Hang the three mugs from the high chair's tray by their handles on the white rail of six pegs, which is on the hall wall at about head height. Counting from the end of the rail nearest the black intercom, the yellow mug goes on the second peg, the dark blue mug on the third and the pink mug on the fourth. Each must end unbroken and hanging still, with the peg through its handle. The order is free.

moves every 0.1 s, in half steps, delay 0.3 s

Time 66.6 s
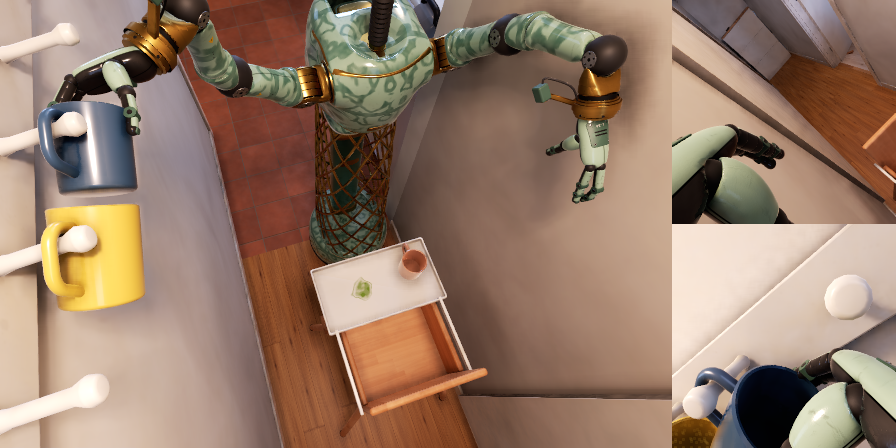C567 R435592315510509401401507490079t513492603i517587605m503580607e456639382 L606651340500600501468500595081t513510603i518411604m503410605e586635408

Rt500497499i499501499m500506500
Rt500497498i500505496m501509497
Ri501505496m501508497
Rt500501500i501505496m501506497
Rt500503500i501504495
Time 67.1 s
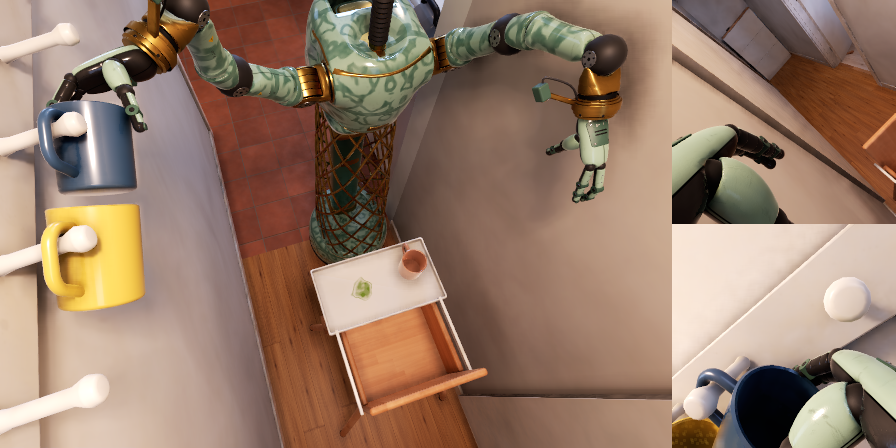C567 R435592315510509401401507490081t512484601i517593603m503585607e456639382 L606651340500600500468500595081t513510603i518411604m503410605e586635408

hold
Rt500503500i500500498
R503500505t500501501i500496503
R503500511
R502500521
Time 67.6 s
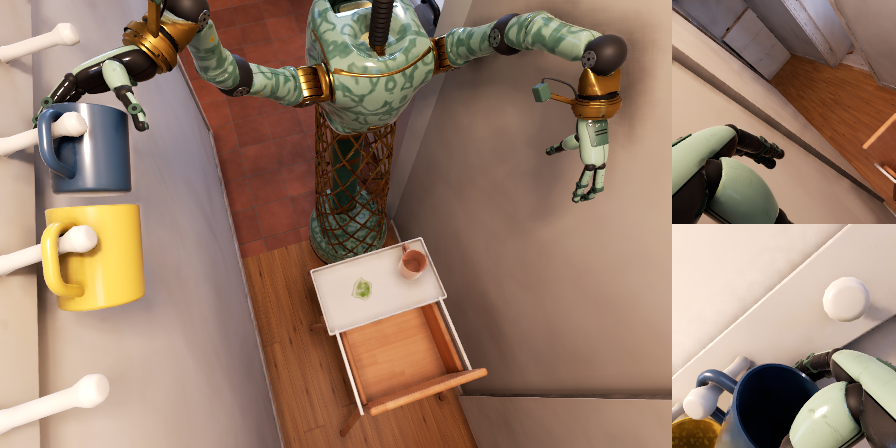C567 R435592315510509401401507490081t513484600i518598599m504594603e456639382 L606651340500600500468500595081t513510603i518411604m503410605e586635408

R503500534
R502506546
R502520552
R505540547
R512568532502500501500e453562491
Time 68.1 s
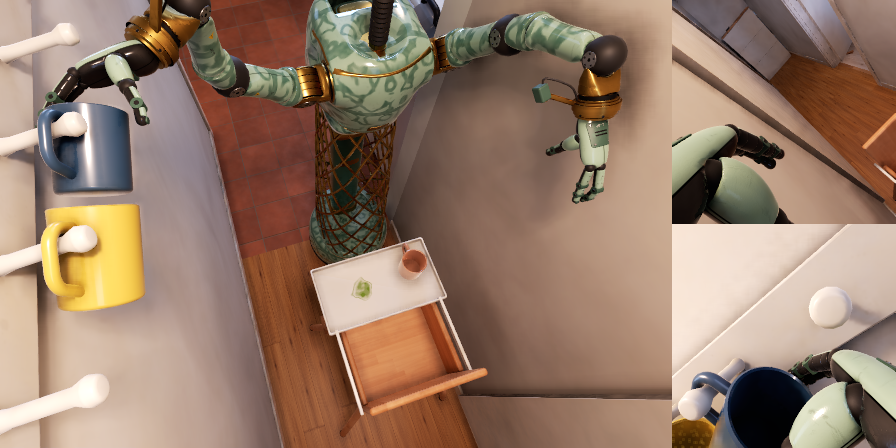C567 R435592318510509401401507491081t512485601i518594602m504594603e454640383 L606651340500600501468499595081t513510603i518411604m503410605e586635408

R517588519
R520594510
R519586507
R514564508
R510538507
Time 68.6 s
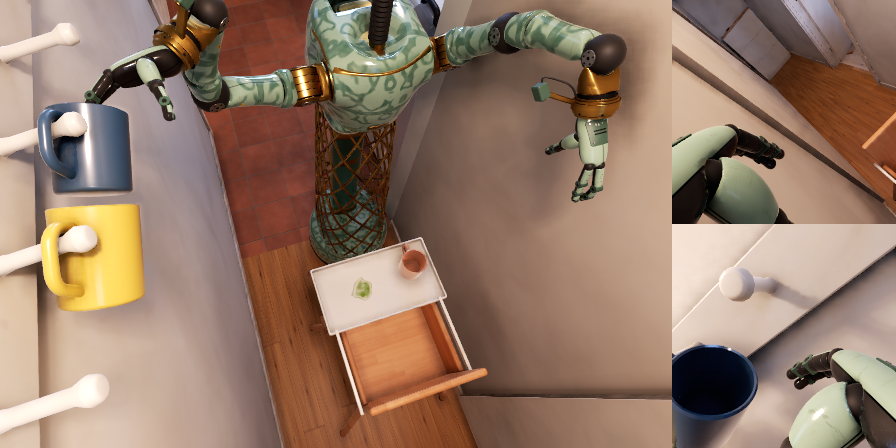C567 R437606328509508401401507491081t513485601i518594602m504594603e441654383 L606651340500600500468500595081t513510603i518411604m503410605e586635408

R507516506
hold
hold
hold
hold
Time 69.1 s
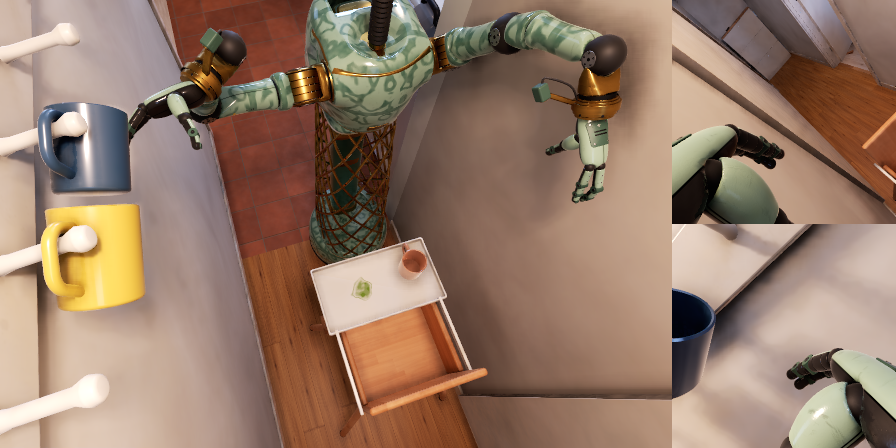C567 R440621329510509401401507491081t513485601i518594602m504594603e435664386 L606651340500600500468500595081t513510603i518411604m503410605e586635408

hold
R501500502
R502500501
hold
hold
hold
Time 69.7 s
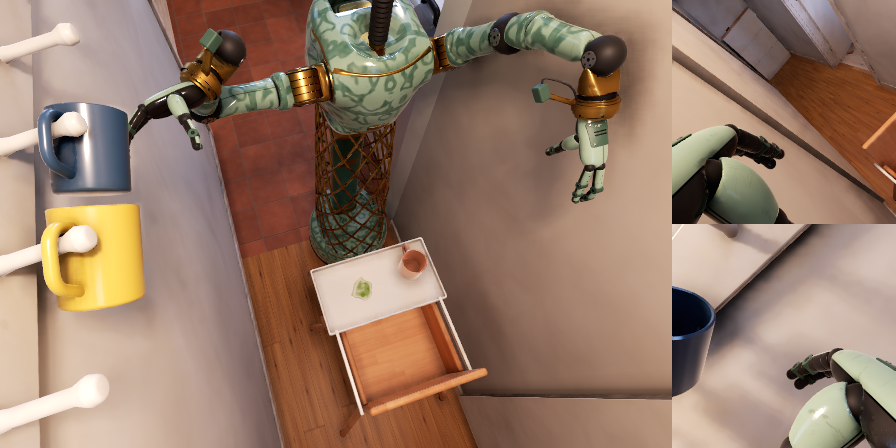C567 R440621329510510401401507491081t513485601i518594602m504594603e435664386 L606651340500600501468500595081t513510603i518411604m503410605e586635408

R508506502503498503500t500495497i500504497m500505497
R515514498507496504500
R525526492512492508500
R537538487517488513500i500502499
R547548482522486517500
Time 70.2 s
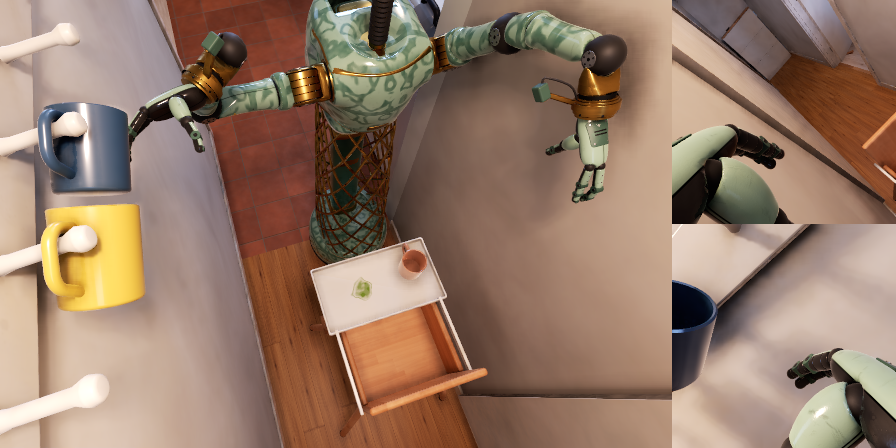C567 R441623328511511401401506490081t513483600i518595600m504596602e435664386 L606651340500600500468500595081t513510603i518411604m503410605e586635408

R552552477524484517500
R555552474526482518500
R556550472526480518500
R556548470526478520500
R557546468524478519500
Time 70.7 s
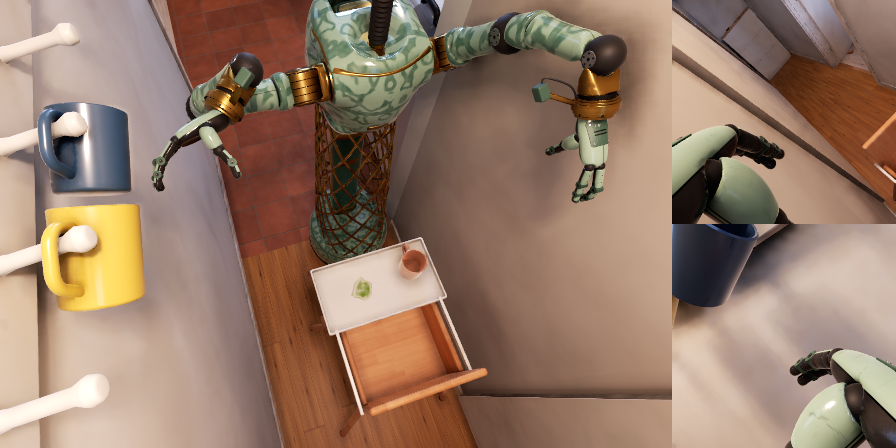C567 R452636322520532407403495478081t513480598i518598599m504599600e435666385 L606651340500600500468500595081t513510603i518411604m503410605e586635408

R558550471522478519500
R561554474522476519500
R564558479522476519500
R566562481522476519500
R567564484520474518500e523506471
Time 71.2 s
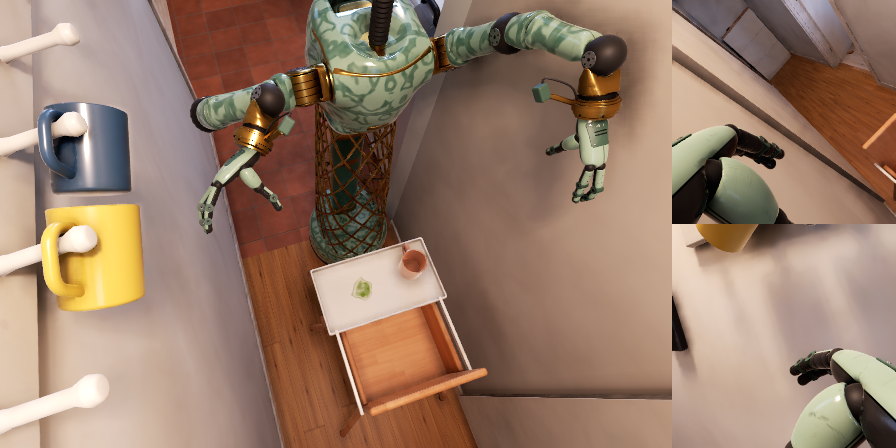C567 R468651313529557423411485457081t513480598i518598599m504599600e439664381 L606651340500600500468500595081t513510603i518411604m503410605e586635408

R568566488518474518500
R569570492518474518500
R569572497518472518500
R570574501516472517500
R569574505514472516500
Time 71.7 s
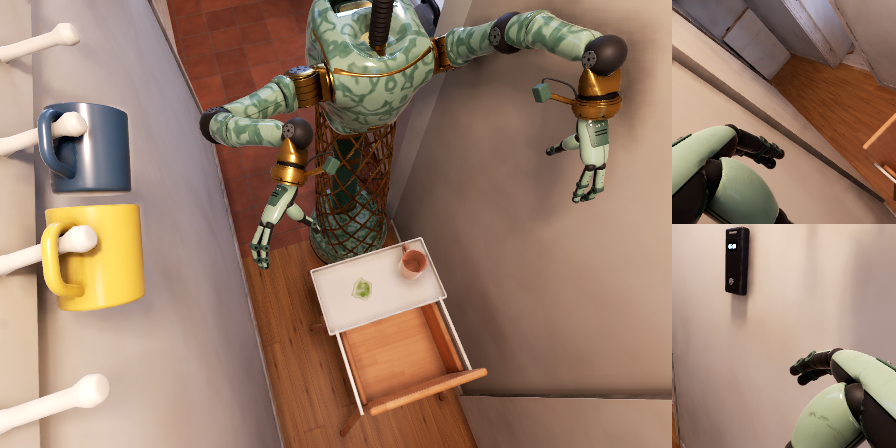C567 R487670308532575443427481434081t513480598i518598599m504599600e444665374 L606651340500600500468500595081t513510603i518411604m503410605e586634408

R568574511514470516500
R565576514514468516500
R564576518513468514500e532520476
R562574524513470514500e532524476
R559572527512468516500
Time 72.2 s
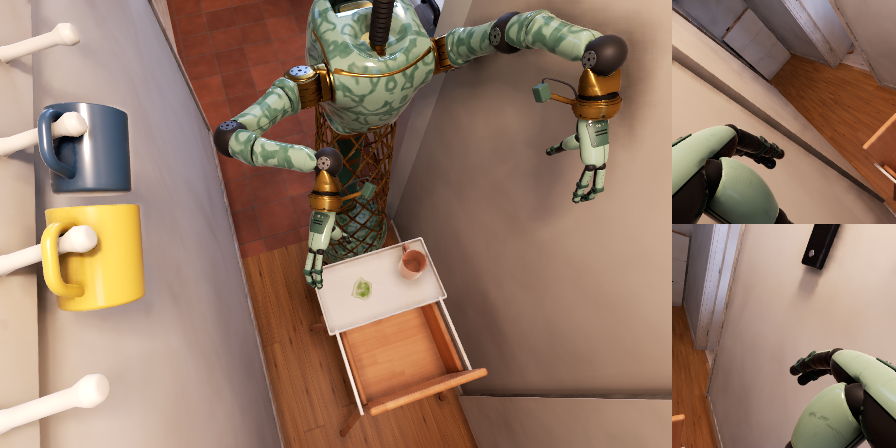C567 R506691309531588464451482414081t513480598i518598599m504599600e451666367 L606651340500600500468500595081t513510603i518411604m503410605e585634408

R556570530510468515500
R552568536509468513500
R550564537509466513500
R545560540507466512500
R542560541507466510500
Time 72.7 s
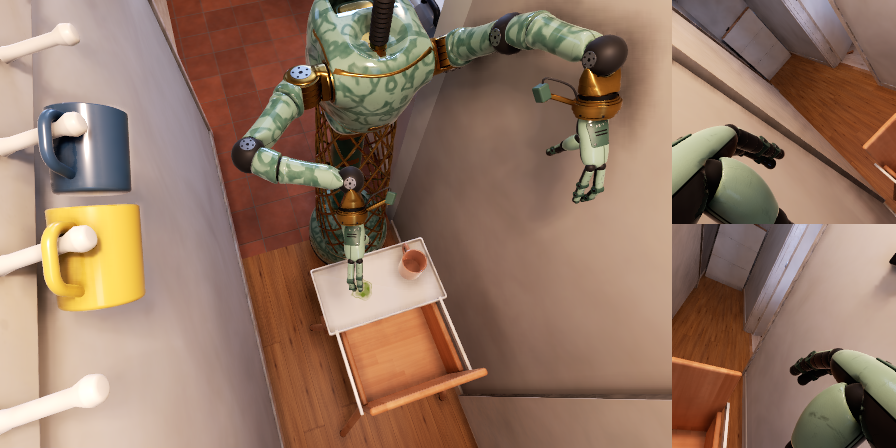C567 R522712316525595483481487403081t513480598i518598599m504599600e460671361 L606651340500600500468500595081t513510603i518411604m503410605e585634408

R540556542507466510500
R538552542505466512500e527526491
R538550542504464509500
R536548541504464509500
R535546539504466509500
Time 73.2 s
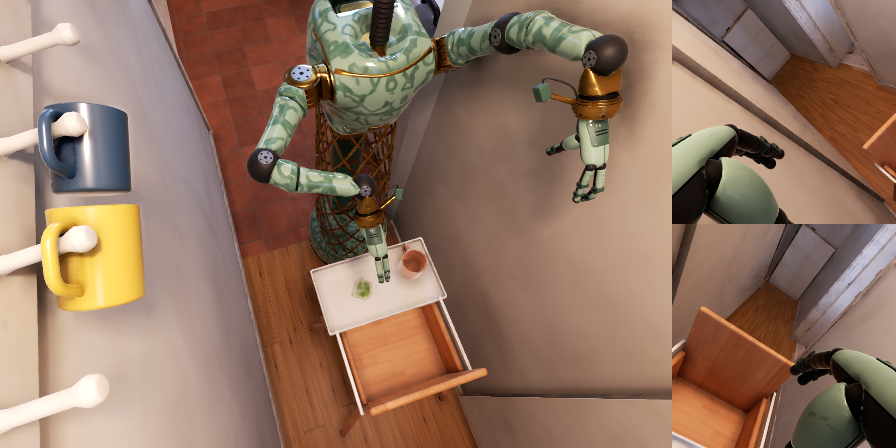C567 R534729327517599497515494401081t513480598i518598599m504599600e467676358 L606651340500600500468500595081t513510603i518411604m503410605e585634408

R536542535502464507500
R537542531500464506500
R540542528500464506500
R541542524500464506500
R542542520499464504500
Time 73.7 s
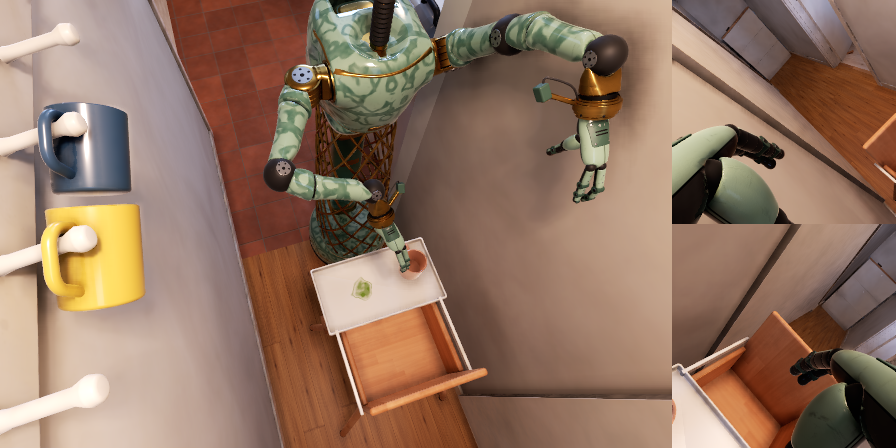C567 R543741336509600503545499411081t513480598i518598599m504599600e474682356 L606651340500600501468500595081t513510603i518411604m503410605e585635408

R543542518498464501500e541528503
R543542516498464501500e542528506
R543542516496464501500
R542540514496464501500
R537534515496468501500
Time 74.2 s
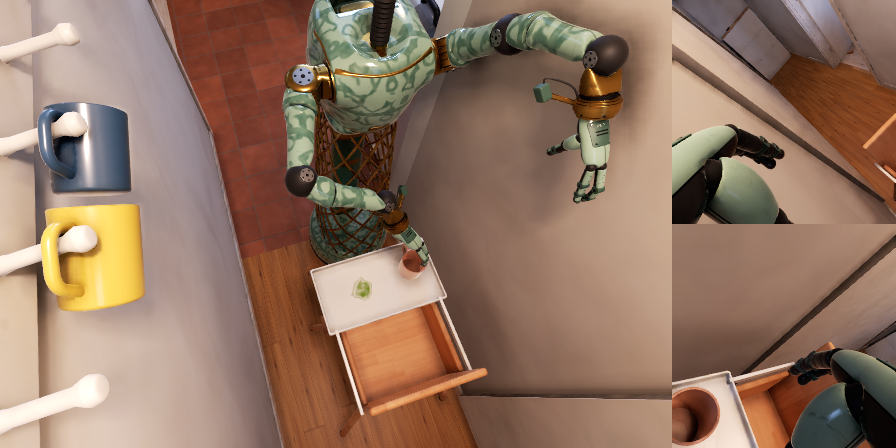C567 R556755342502600504575502434081t513480598i518598599m504599600e485687356 L606651340500600500468500595081t513510603i518411604m503410605e585635408

R532528513496474499500
R520520510498482499500
R510512507498488499500
R503504505499494498500
R496500505
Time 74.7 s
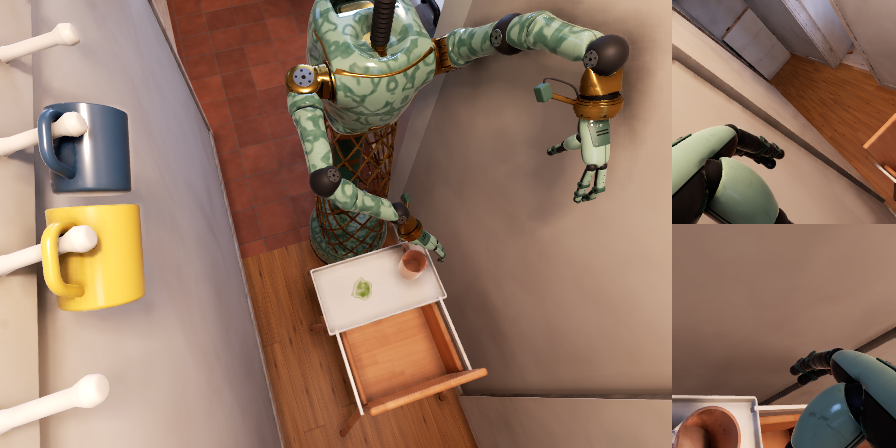C567 R567764344500600501591501459081t513480598i518598599m504599600e498691358 L607651340500600500468500595081t513510603i518411604m503410605e585635408

hold
hold
R496500505
hold
R496504505 L496508507e502512492
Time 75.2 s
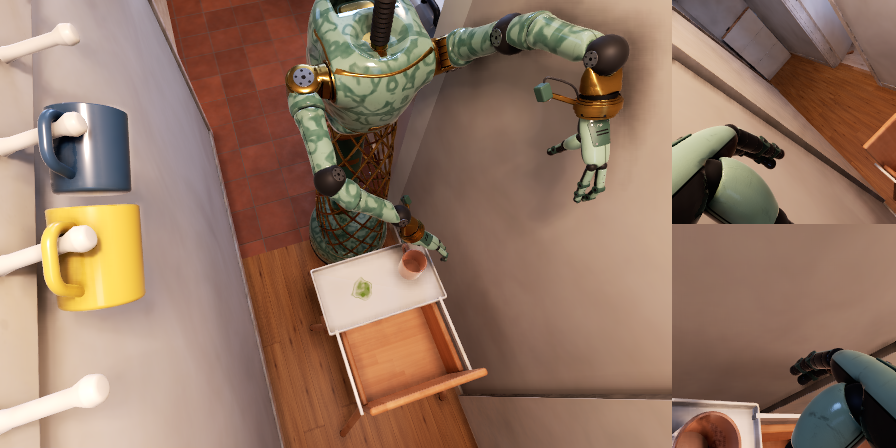C567 R568765344500600501593500463081t513480598i518598599m504599600e500692359 L607651340500600500468500595081t513510603i518411604m503410605e585635408

R496514507e502518501 L496518507e502522492
R494530507e502534501 L496534507e502538492
R495544505e503544503 L494548507e501544496
R497552503e507550504 L495556505e499540504
R496546505e505546504 L496548505e501540498
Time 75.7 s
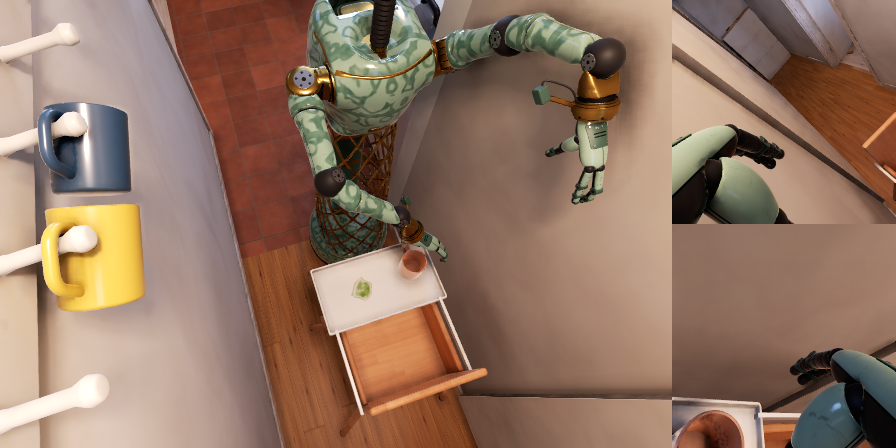C567 R568768345500600501593500463081t513480598i518598599m504599600e500694359 L607653340500600500468500595081t513510603i518411604m503410605e585636408

R496538505e504540501 L498542508e502544494
R496538505e504540501 L496542507e503546490
R496536505e504538501 L496540505e503550488
R496536505e504538501 L496538505e503550488
R496532505e502536499 L496534505e504554485
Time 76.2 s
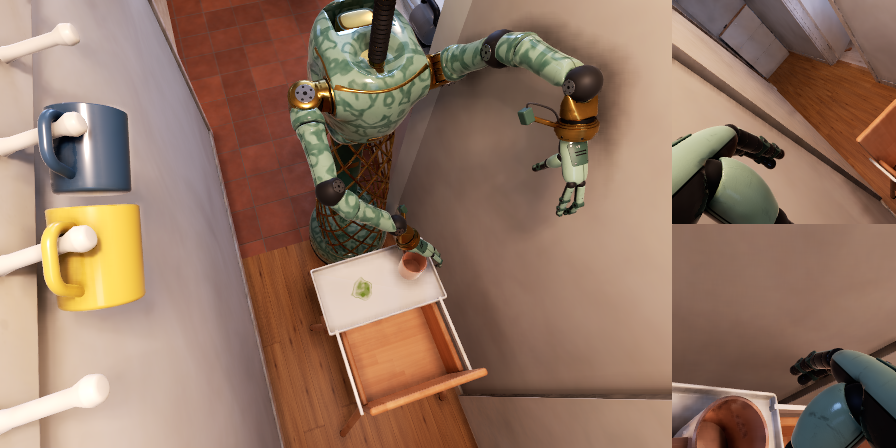C567 R568781344500600501593500463081t513480598i518598599m504599600e501706360 L607667340500600500468499595081t513510603i518411604m503410605e585645410

R496518505e499524498 L496522505e507552477
R495504505 Le505532481
hold
hold
hold
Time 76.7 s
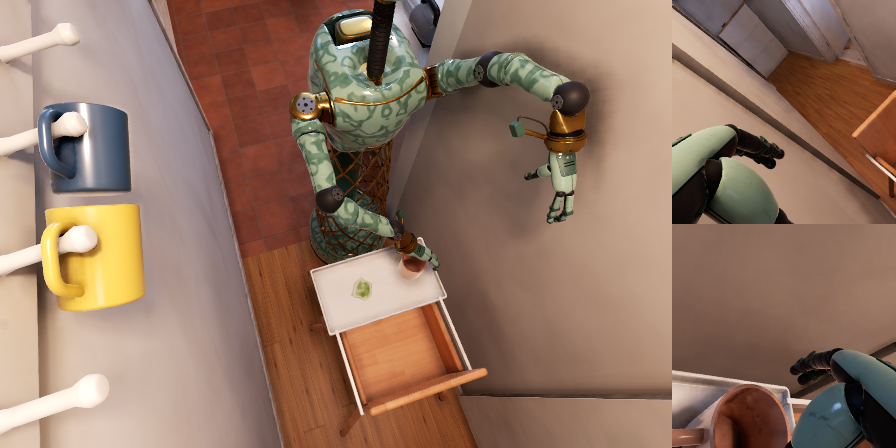C567 R568789344500600501593500463081t513480598i518598599m504599600e500715359 L607674340500600500468500595081t513510603i518411604m503410605e585657408

hold
R496510505
R496522507
R496534507498500501500
R494540507
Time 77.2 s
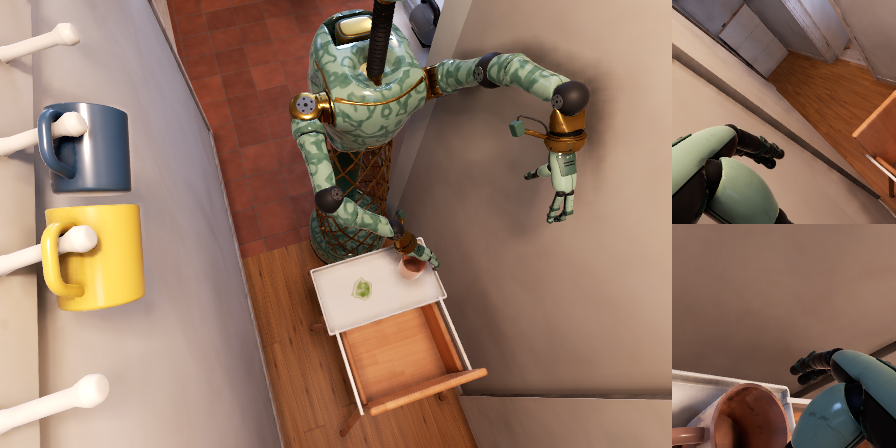C567 R568789345500600501593500463081t513480598i518598599m504599600e500715359 L607674340500600500468500595081t513510603i518411604m503410605e585658408

R494534507
R496524507
R496512507
hold
R495500505
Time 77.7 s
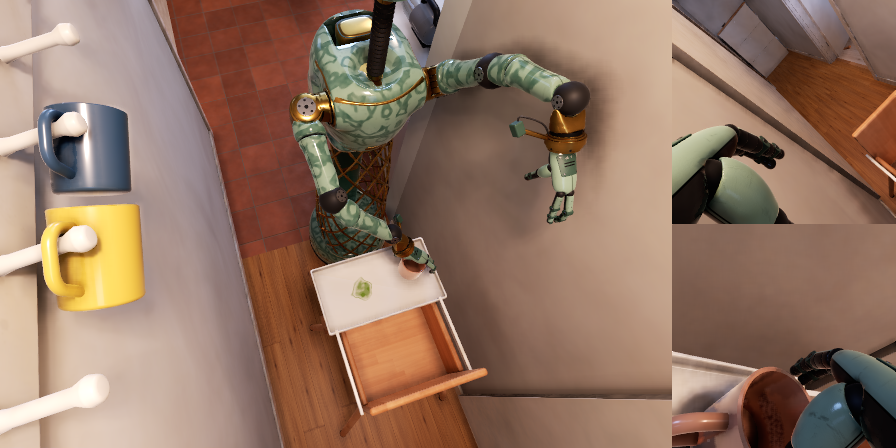C567 R568798345500600500593500463081t513480598i518598599m504599600e502721362 L607674340500600500468500595081t513510603i518411604m503410605e585658408

hold
Rt500504502i500496502m500495502
Rt500506503i500496503m500494503
Ri500496503
Ri500496503m500496503
Ri500494503m500496502
Rt500501501i500493503m500495502
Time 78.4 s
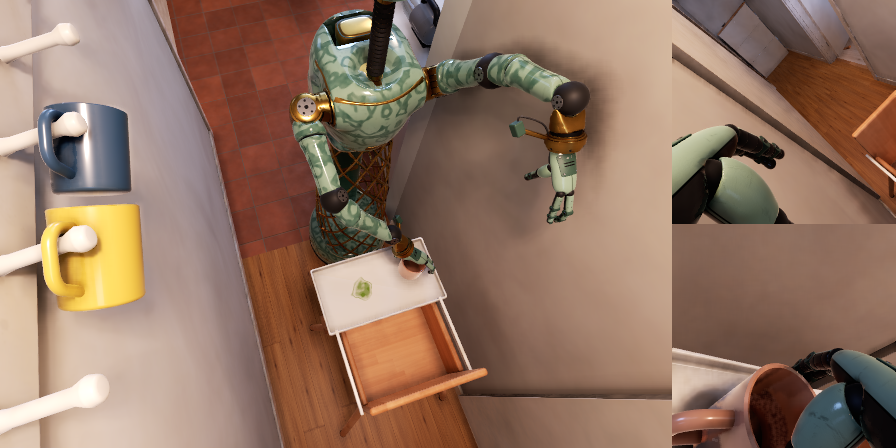C567 R568799345500600500593500463081t513483600i518596600m504595602e503722363 L607674340500600500468500595081t513510603i518411604m503410605e585658408

Rt500503502i500498501m500494501
Rt500504502
Rt501500500m500495500
Rm500496500
Rt500501500m500496500
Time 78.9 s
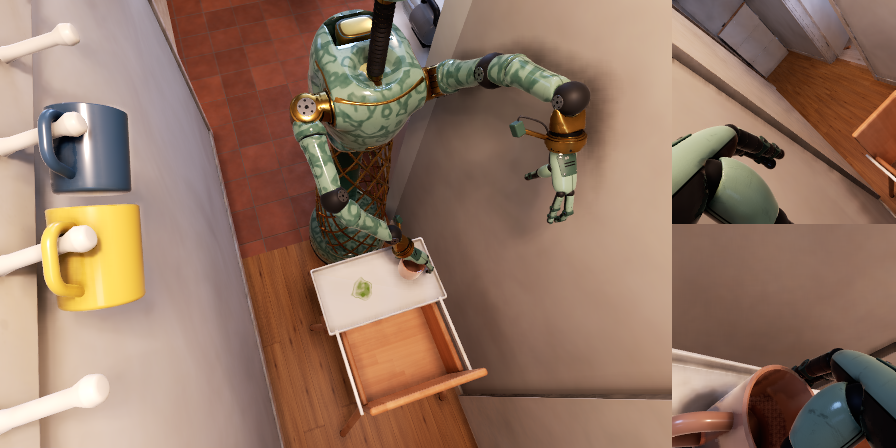C567 R568799345500600500593500463081t512486602i518590604m504588605e503722363 L607674340500600500468500595081t513510603i518411604m503410605e585658408

Rm500495500
Rm500495500
Rt500505502i500497501m499500500
Rt501520506i499489503m500497500
Rt501534507i499480505m500491500
Rt501543505i499475504m500486499
R496494505m500485499
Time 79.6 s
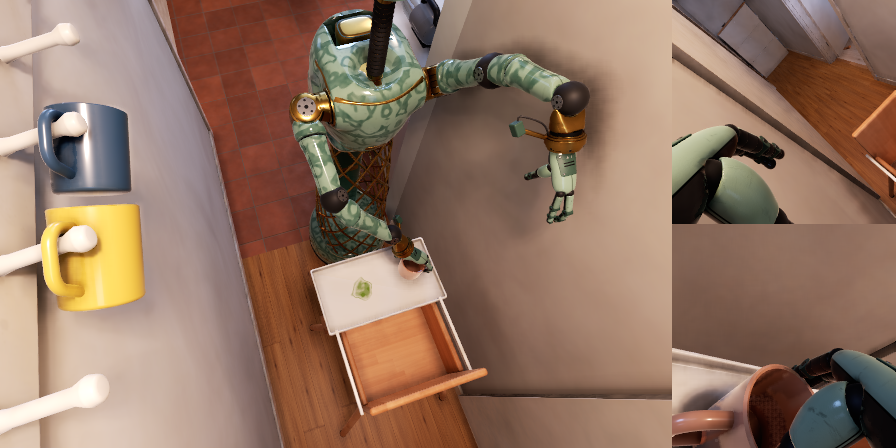C567 R568799345500600500593500463081t512483600i518591604m503582605e503722363 L607674340500600500468500595081t513510603i518411604m503410605e585658408

R495490511500502500500i499474504m501484499 L497504503
R489490526500514500500t501533502m501483499
R483488537500530500500
R487488525498544499500
R495492511498552499500
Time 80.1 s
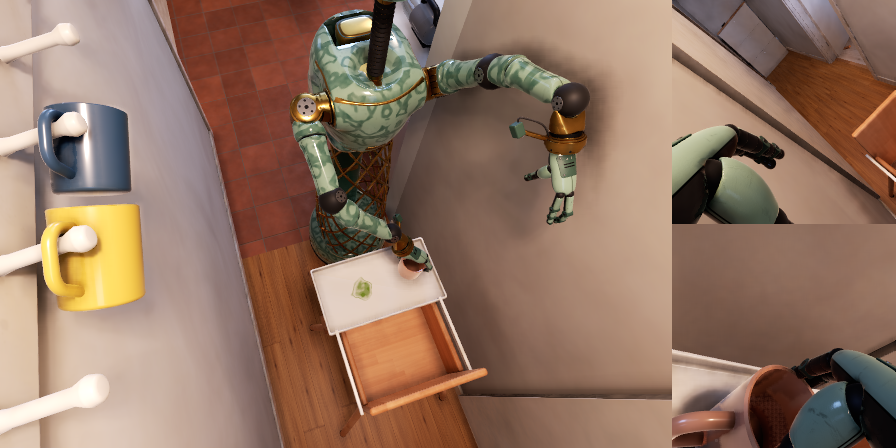C567 R568798346499600500593501463078t512494604i518587605m503581605e502722362 L607675340500600501468499595081t513510603i518411604m503410605e585658408

R498496506500562500500e517530519
R499498502500570500500
R498500499500572500500
R498500501500570500500
R497498503500564500500 L496502507
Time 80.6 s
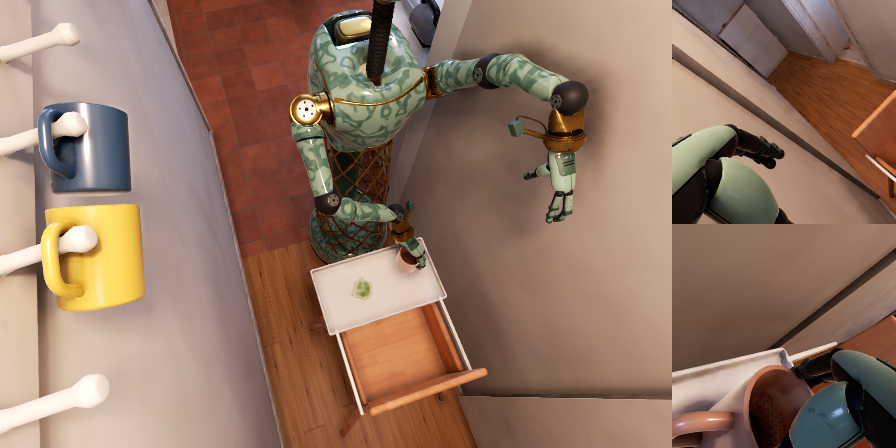C567 R566796350499600500563500422078t513493604i519586605m503581606e499729364 L606674340500600500468500595081t513510603i518411604m503410605e585658408

R497498503500556500500
R497502503500542500500
R495508503500530500500
R496508501498516499500
R498506501
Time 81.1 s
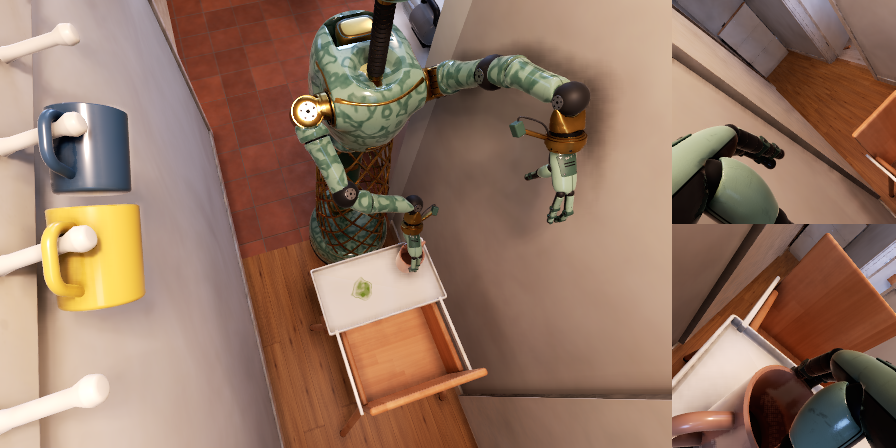C567 R566797350499600500507500400078t513493604i519586605m503581606e510733372 L607674340500600500468500595081t513510603i518411604m503410605e585658408

Rt500532502i498477503
hold
hold
R496502501t500524503i499483503m501488500
Rt500508502i500494502m500496500
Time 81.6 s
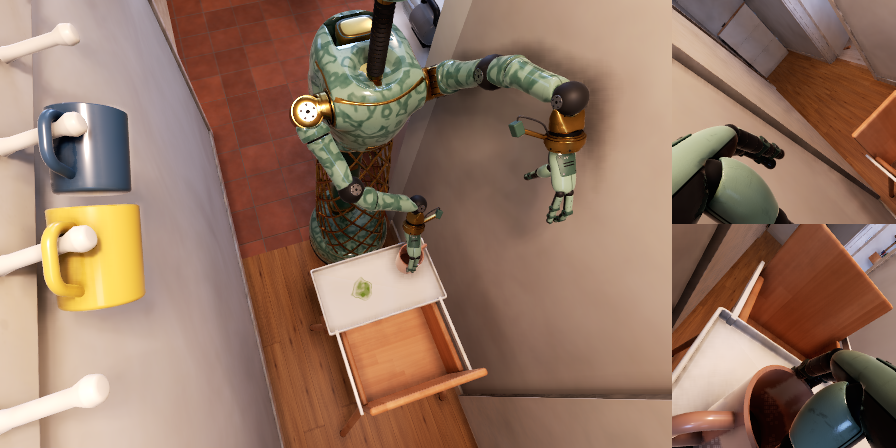C567 R566799350499600500497499400078t513493604i518586605m503581606e514734376 L606674340500600500468500595081t513510603i518411604m503410605e585658407

Rt500500499i500501500m500501500
Rt500499499i500501500m500502500
Rt500498499i499500500m500503500
Rt500497498i500501499m500505500
Rt500489494i500510494m500516495
R497500503t500487493i500511492m500514494
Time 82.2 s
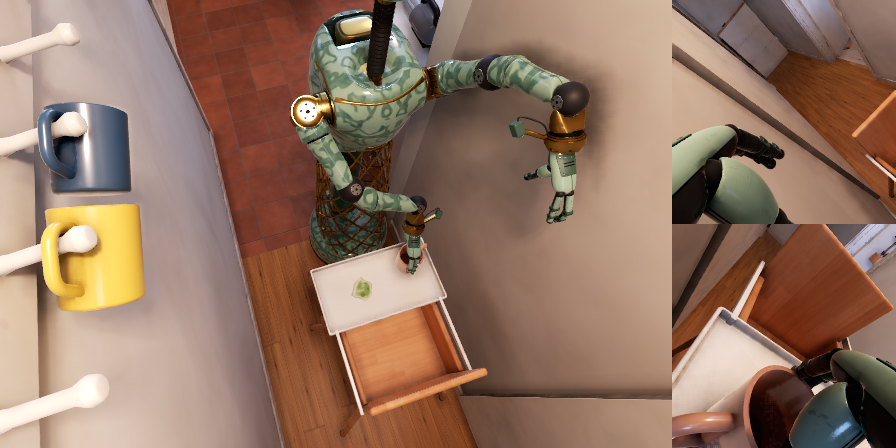C567 R566799350499600500497499400081t513490603i518590604m503582606e514734376 L607674340500600500468500595081t513510603i518411604m503410605e585659407

Rt498493496i500511491
Rt501500500i500503496
R496498501501500498500t502503502i500499501
R496498501502496492500t502502501
R496500501504492487500i500497502e472508488
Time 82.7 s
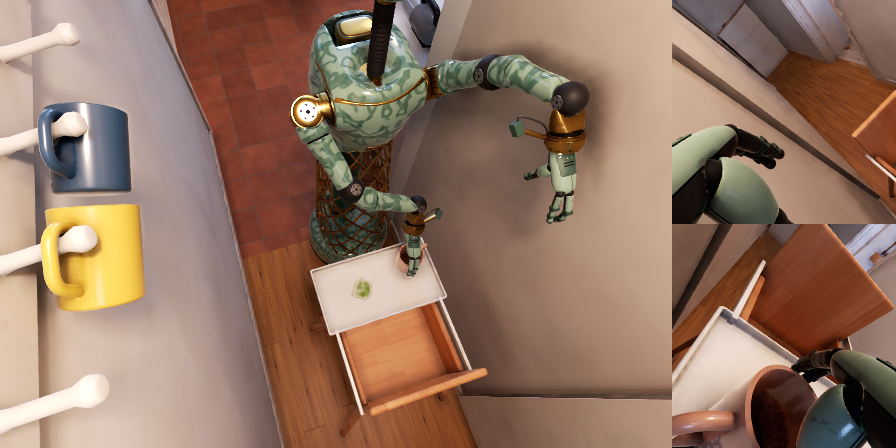C567 R566799350499600500497500400081t512478596i518601596m503598600e514734376 L607674340500600500468500595081t513510603i518411604m503410605e585659407

R494500500506490479500t499500500
R492500500508486473500t500499500
R492500500507484469500t499500500
R494500500507484469500
R494500500509484469500
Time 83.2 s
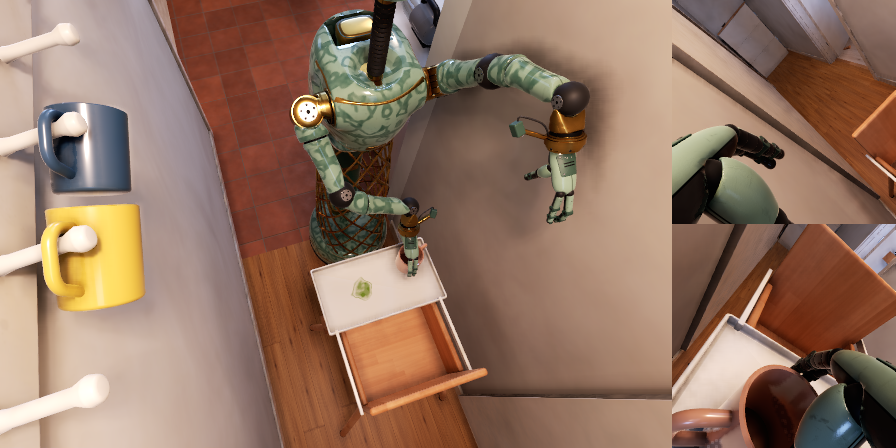C567 R566799350512599504504504400081t513481598i518598599m503598600e508735373 L607674340500600500468500595081t513510603i518411604m503410605e585658408

R494502500509484469500
R494502500506484471500
R494504500506484471500
R494506500507484469500
R494508500509484469500
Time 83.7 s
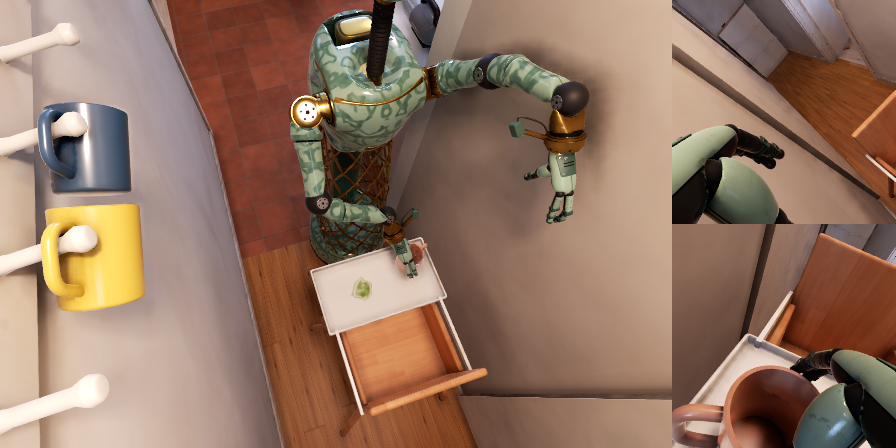C567 R565799350539591515521507402081t513481598i518598599m503598600e493737368 L606674340500600500468500595081t513510603i518411604m503410605e585658408

R496506501509484469500
R496506499507484469500
R496508499506484471500
R496508501508484471500
R497506503507488475500
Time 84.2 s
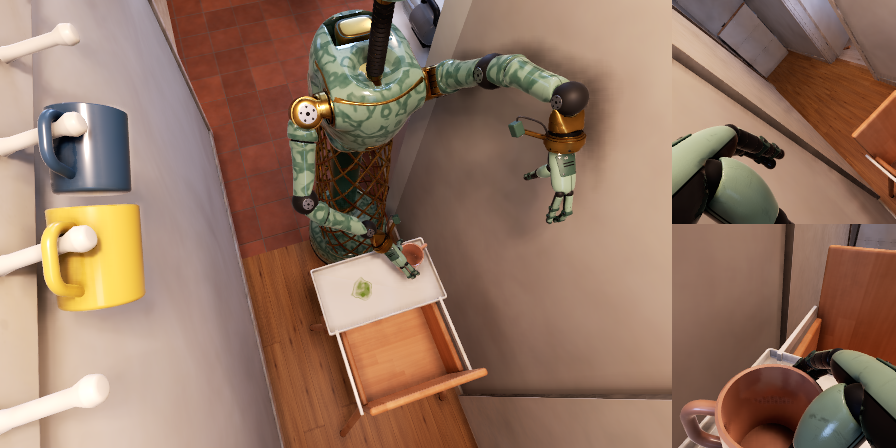C567 R565801350560575529538505408081t513481598i518598599m503598600e484740369 L606674340500600500468500595081t513510603i518411604m503410605e585658408

R499504504503492482500
R499502504500496492500
R499498504501498498500
hold
hold
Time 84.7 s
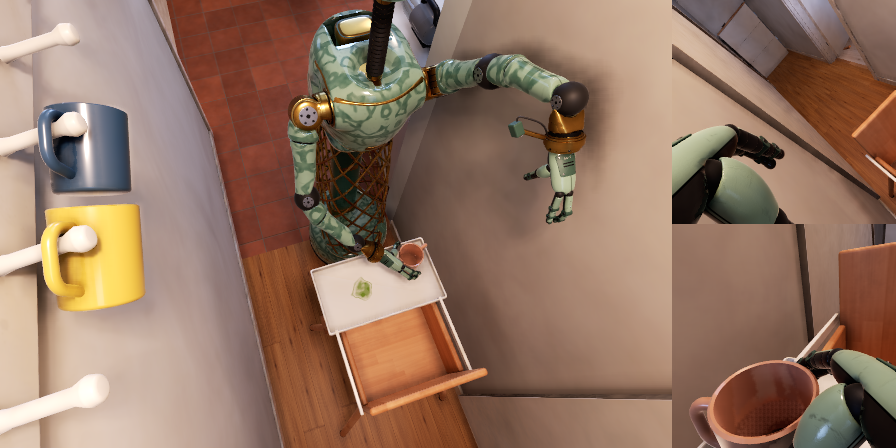C567 R565802350570559539548501413081t513481598i518598599m503598600e484745375 L606674340500600500468500595081t513510603i518411604m503410605e585658408

hold
hold
R498498501
R496498501
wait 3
Rt500504502i500497502m500496503
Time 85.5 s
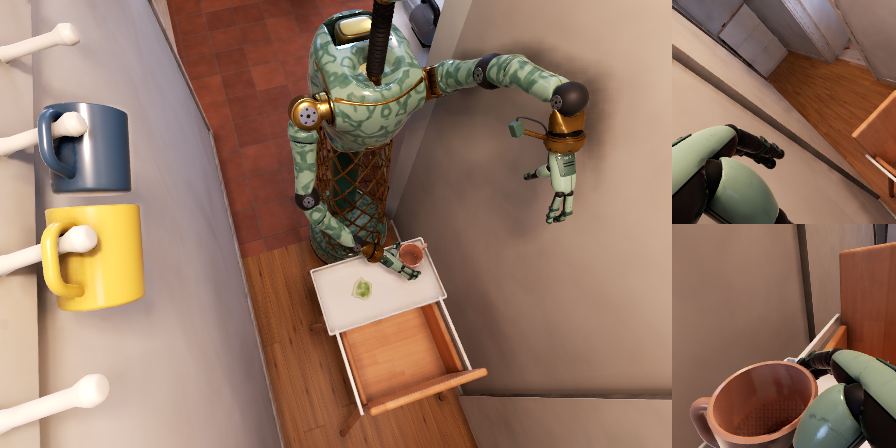C567 R565802350570559540549500413081t513481598i518598599m503598600e484745375 L606674340500600500468500595081t513510603i518411604m503410605e585658408

hold
Ri500497502m500496503
Ri500497503m500495503
Rt500501501i500497502m500495502
Rt500501501i500494503m500494501
Rt500502502i500491504m500495501
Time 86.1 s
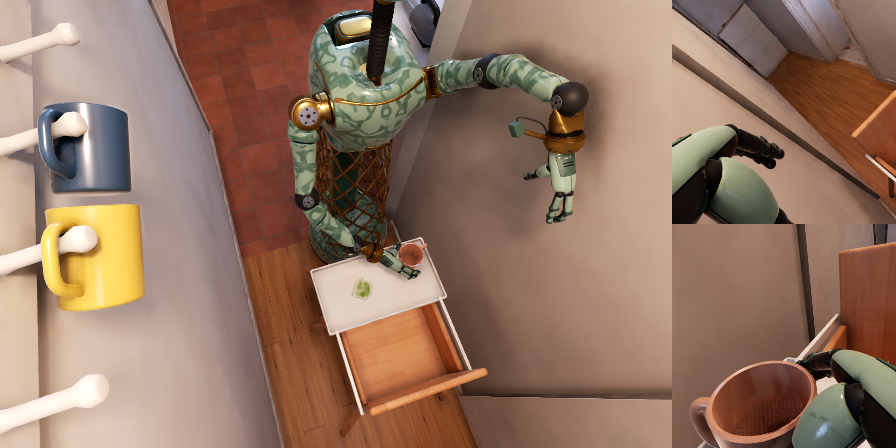C567 R565802350570559540549500413081t513485600i518595601m503594603e484745375 L606674340500600500468500595081t513510603i518411604m503410605e585658408

Rt500504503i500498501
Rt500505503m500494501
Rt500506502m500495500
Rm500496500
Rt501500500m500496500
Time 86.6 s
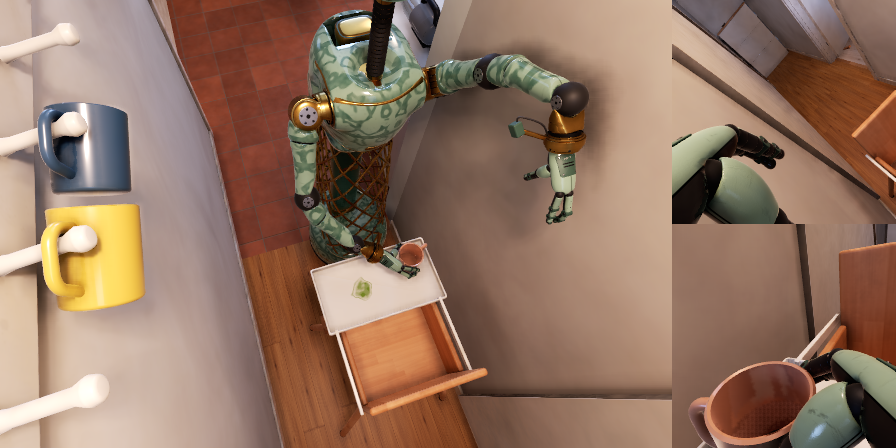C567 R565802349570559540549501413081t512488603i518588605m503587605e484745375 L606674340500600500468500595081t513510603i518411604m503410605e585658408

Rm500495500
Rt500502501m500501500
Rt500516504i499491503m500497500
Rt500531504i499482504m500492500
Rt501540501i499476503m500487499
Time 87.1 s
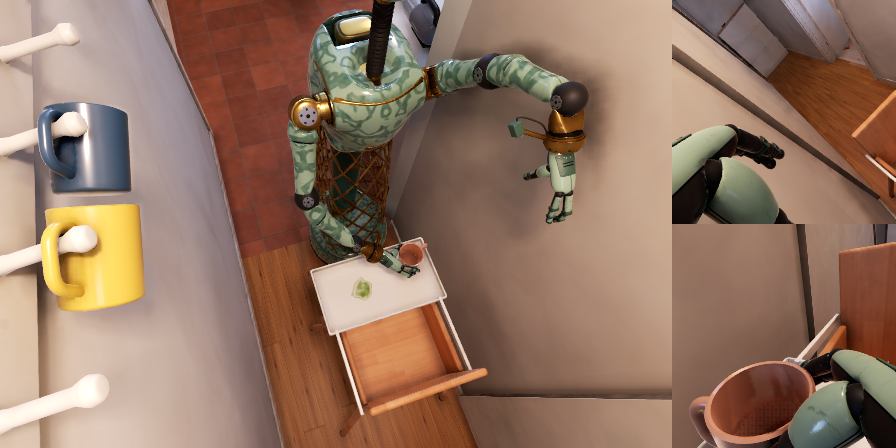C567 R564802349570559540549500413081t513489603i518589604m503581605e484745375 L606674340500600500468500595081t513510603i518411604m503410605e585658408

R499500504i500478503m500486499
R499490504t501535499i500477502m500484498
R499474504
R499462502
R497456503
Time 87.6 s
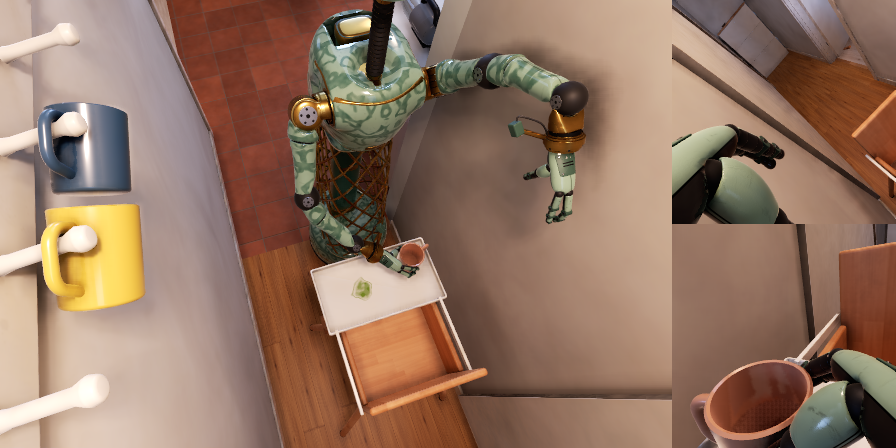C567 R564802350570559540549501413071t512499606i517584606m503581605e484745375 L606674340500600500468500595081t513510603i518411604m503410605e585658408

R497464503
hold
hold
R499498504
hold
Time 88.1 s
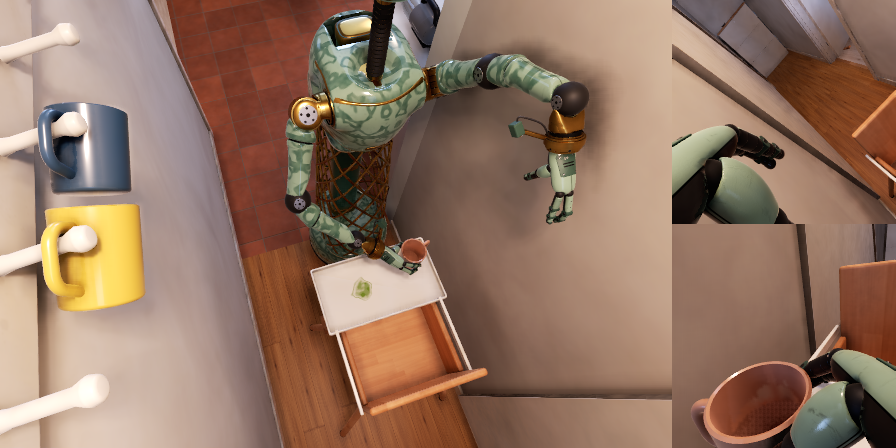C567 R564793350570559540549500413071t511498605i518582606m503580605e479741371 L606674340500600500468500595081t513510603i518411604m503410605e585658408

Rt504535500i499480502m501485499
R499492502
R498480501501502498500
R492464498501506498500
R486450492501512498500
R477438485501520496500
R469430479502528492500
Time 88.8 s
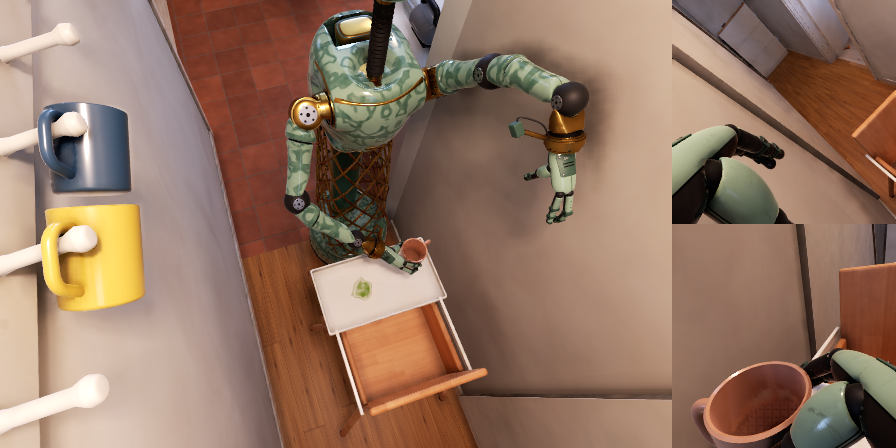C567 R564791350571558540549501413071t511497605i517582606m503580605e477740370 L606674340500600500468500595081t513510603i518411604m503410605e585658408

R462428473500532492500e453494514
R459428470500532492500e458498515
R460432464501534490500e465496513
R460436458501534488500
R460438449499534487500
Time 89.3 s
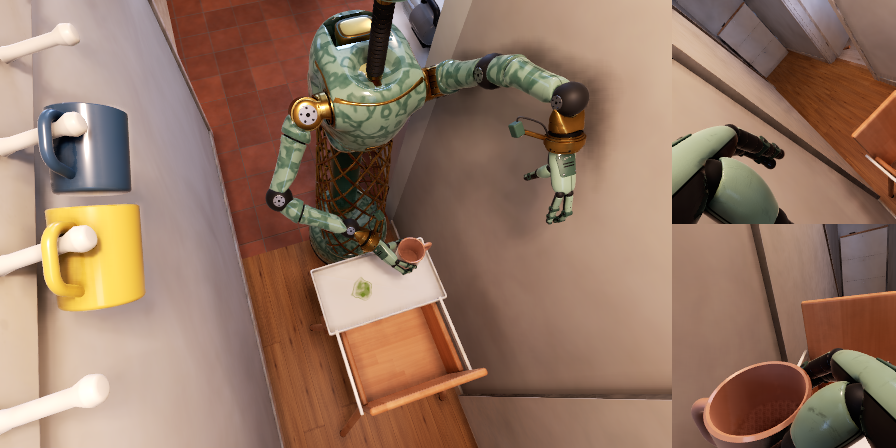C567 R559776344579556526532500405071t511497605i517583606m503580605e465736370 L606674340500600501468499595081t513510603i518411604m503410605e585658408

R462440442497534487500
R462440437498534485500
R458438436498532485500
R455436439497530487500
R454434443496530486500
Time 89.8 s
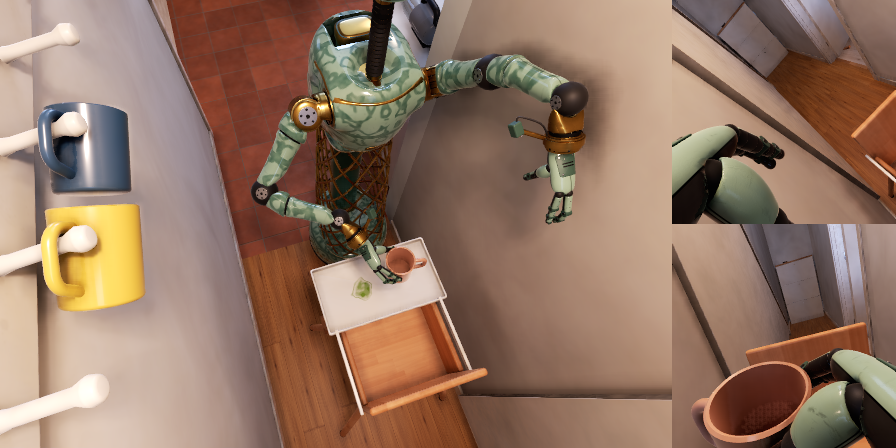C567 R546756329588546496496498400071t511497605i517583606m503580605e457733373 L606674340500600501468500595081t513510603i518411604m503410605e585658408

R453430447496528486500
R451426451496526486500
R450426457494526486500
R449424461494524486500e488464490
R447420466496522486500t504534500i500481502m500484500
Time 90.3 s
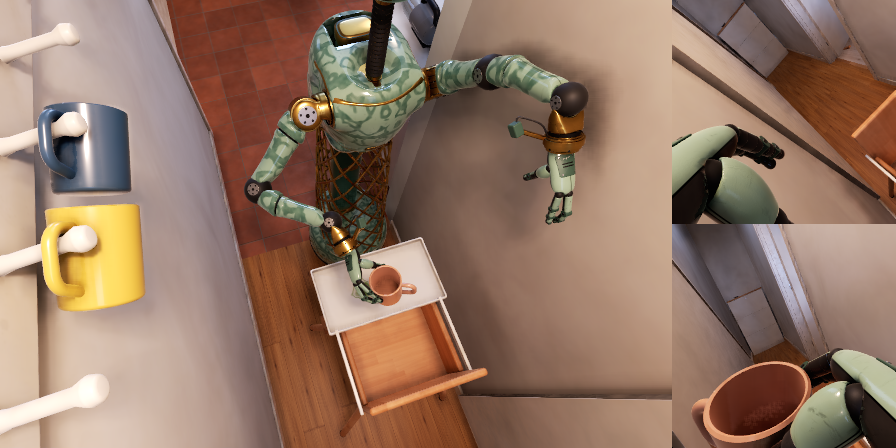C567 R534738310589534469468499405071t511497605i517582606m503580605e453728372 L606674340500600500468500595081t513510603i518411604m503410605e585658408

R445418472493522488500
R446418479493520488500e486462498
R444416484493520488500
R443414490493520488500
R443414494493518488500
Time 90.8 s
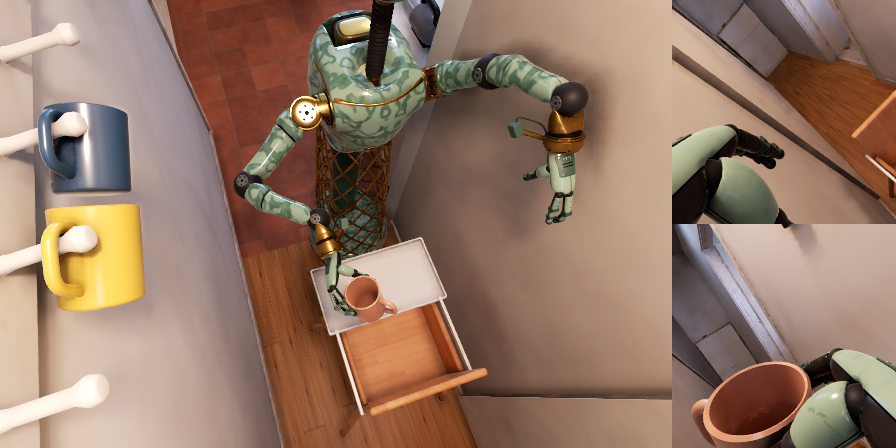C567 R518717298583521449447500415071t512497605i517582606m502580606e449718370 L606674340500600500468500595081t513510603i518411604m503410605e585658408

R442414498491518487500
R443416505491516487500e485466508
R442416513493516488500e484464512
R441414519493518488500t502534500m501484499
R442416523491516487500
